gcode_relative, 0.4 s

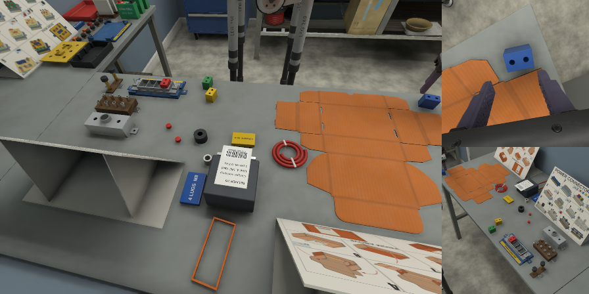R 545 521 70, 0 0 -100, 26 97 0, 58. Base. Camera 1146 6 524, -57 -16 -81, -18 98 -7

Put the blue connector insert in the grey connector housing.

G91 G1 X-15.4 Y14.4 Z-22.5 A0.0 B0.0 C-0.5 S58.1
